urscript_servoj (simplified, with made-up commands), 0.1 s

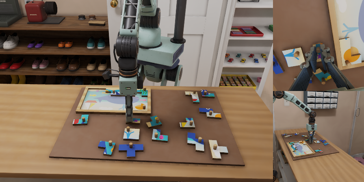R joints -13 42 5 85 -4 53 83, 573 158 43, 0 0 -100, -90 -44 0, 10. Torso joints 308. Base. Camera 1217 507 618, -76 -37 -54, -44 90 0
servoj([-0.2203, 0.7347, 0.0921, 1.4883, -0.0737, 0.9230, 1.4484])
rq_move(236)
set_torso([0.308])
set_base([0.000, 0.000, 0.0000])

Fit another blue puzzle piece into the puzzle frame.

servoj([-0.2202, 0.7262, 0.0923, 1.4871, -0.0726, 0.9322, 1.4477])
rq_move(255)
